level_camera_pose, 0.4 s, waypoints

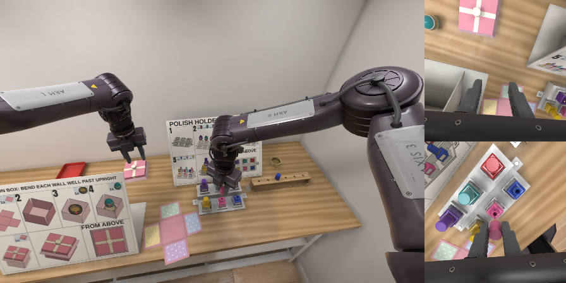R 40 568 356, 1 100 -1, 83 -1 -56, 19. L -282 484 434, 0 100 0, 95 0 31, 40. Base. Camera 697, 0 68 74, 100 0 0
R510642339501600499583499444019 L429621358500600500595500531040 B500500500

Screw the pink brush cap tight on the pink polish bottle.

R510644339500600500586500449000 L430621358500600500595500531040
